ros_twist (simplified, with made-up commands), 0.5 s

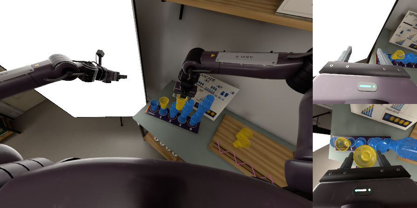R 531 -113 1061, 21 -5 -98, -23 -97 1, 68. L 598 274 1148, 72 -22 -66, -29 -96 0, 78. Base. Camera 128 8 1563, 56 5 -83, 9 -100 0

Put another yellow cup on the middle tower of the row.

right_twist: {linear: {x: 0.035, y: 0.017, z: -0.026}, angular: {x: -0.07, y: -0.31, z: -0.01}}
right_gripper: {position: 0.068}
left_twist: {linear: {x: 0.000, y: 0.000, z: 0.000}, angular: {x: 0.00, y: 0.00, z: 0.00}}
left_gripper: {position: 0.078}
cmd_vel: {linear: {x: 0.000, y: 0.000}, angular: {z: 0.000}}
